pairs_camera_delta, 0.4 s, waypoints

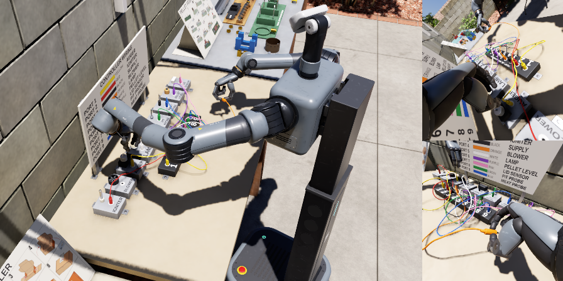R 51 -182 2104, -8 96 25, -100 -7 -3, 0, tips 16 34 107, 25 55 109, 6 45 63, -14 43 57. L -313 21 1796, -3 72 69, -53 57 -63, 25, tips 17 -26 123, 25 -67 124, 6 -67 124, -13 -40 64. Base. Camera 1361, 3 -75 -66

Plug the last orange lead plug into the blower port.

R: position x=-55 y=-14 z=-82 rotation rx=-25.0 ry=-6.6 rz=-2.0 thumb thumb_x=+3 thumb_y=+10 thumb_z=-5 index index_x=-1 index_y=-10 index_z=-5 middle middle_x=+0 middle_y=+0 middle_z=+1 ring ring_x=+0 ring_y=+0 ring_z=+0 | L: position x=+68 y=-119 z=-13 rotation rx=+2.5 ry=-15.0 rz=+1.3 grip=-1 thumb thumb_x=+0 thumb_y=-1 thumb_z=+0 index index_x=+0 index_y=-1 index_z=+0 middle middle_x=+0 middle_y=+0 middle_z=+0 ring ring_x=+0 ring_y=+0 ring_z=+3 | base forward=+0 left=+0 turn_left=+0.0
